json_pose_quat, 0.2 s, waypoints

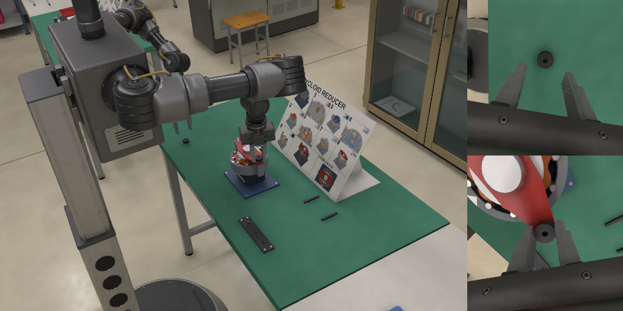R 458 -73 151, 0 0 -100, 94 -33 0, 25. L 348 363 69, 0 0 -100, 100 1 0, 46. Base. Camera -126 -1241 1116, 32 75 -59, 89 -45 -9
{"right": {"position": [0.458, -0.073, 0.151], "rotation": [0.000, 0.816, 0.578, -0.002], "gripper": 0.025}, "left": {"position": [0.348, 0.363, 0.069], "rotation": [0.001, 0.705, 0.709, 0.001], "gripper": 0.046}, "base": [0.000, 0.000, 0.000]}

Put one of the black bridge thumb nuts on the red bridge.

{"right": {"position": [0.458, -0.073, 0.152], "rotation": [0.000, 0.936, 0.352, -0.002], "gripper": 0.000}, "base": [-0.001, 0.000, 0.001]}
